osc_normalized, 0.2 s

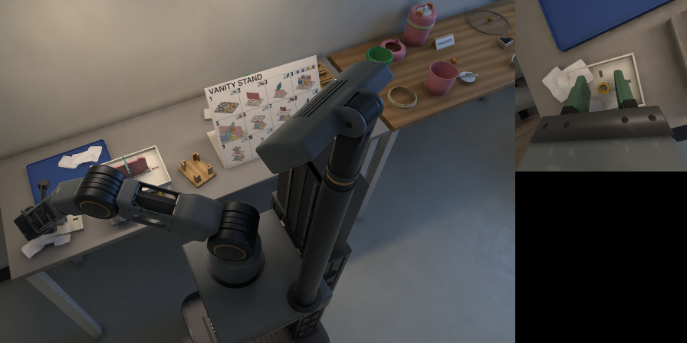R 500 -424 61, -13 -62 -77, -98 19 0, 40. Base. Camera 222 446 1219, -26 -53 -81, -90 43 1

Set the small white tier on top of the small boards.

[0.002, -0.002, -0.106, -0.003, -0.009, -0.007, 0.14, 0.000, 0.000, 0.000]
